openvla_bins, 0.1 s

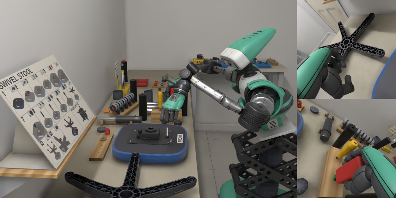R 152 -7 1927, -4 95 30, -92 -15 37, 33, tips -1 23 122, 23 68 125, 6 75 126, -14 75 121, -28 68 109. L 85 107 1374, -5 94 34, 59 -25 77, 11, tips 18 -29 106, 17 -65 108, 7 -43 74, -10 -40 66, -21 -39 59. Base. Camera 777, -2 -95 -32

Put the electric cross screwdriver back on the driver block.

128 128 128 128 128 128 48 128 128 128 128 128 128 128 128 128 128 128 128 128 128 128 128 128 128 128 128 128 28 128 128 128 128 128 128 128 128 128 128 128 128 128 128 128 128 128 128
